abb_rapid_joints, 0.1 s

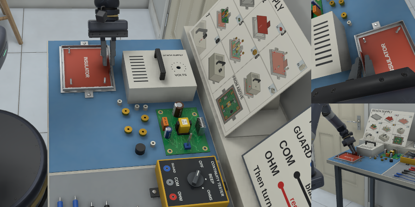R joints -22 40 91 -40 59 -61, 513 49 33, 17 -53 -83, -96 -29 -1, 12. Torso joints 460. Base. Camera 654 -847 886, 1 67 -74, 98 12 13
MoveAbsJ [-21.9,40.2,90.6,-40.3,59.2,-60.7], vmax, fine, tool0;
g_MoveTo 11.8;
Set_torso [460.2];
Set_base [0.0,0.0,0.0];

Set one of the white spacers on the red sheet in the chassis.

MoveAbsJ [-21.7,39.1,90.0,-39.6,60.6,-61.7], vmax, fine, tool0;
